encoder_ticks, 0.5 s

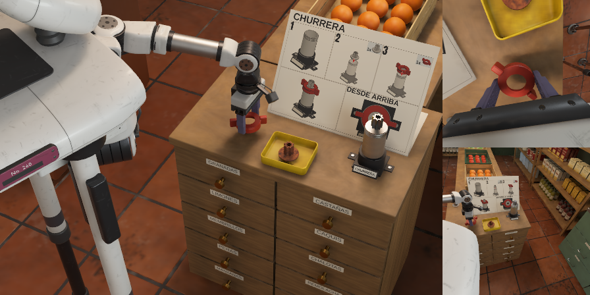R joints -63 94 100 111 90 80 22, 697 67 796, 0 0 -100, -94 -35 0, 68. Torso joints 589. Camera -232 -1019 2099, 43 57 -70, 77 -64 -4
1331,3112,3185,3313,3075,2956,2297,68,589

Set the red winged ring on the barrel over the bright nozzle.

1416,3140,3125,3268,3023,3005,2259,59,589
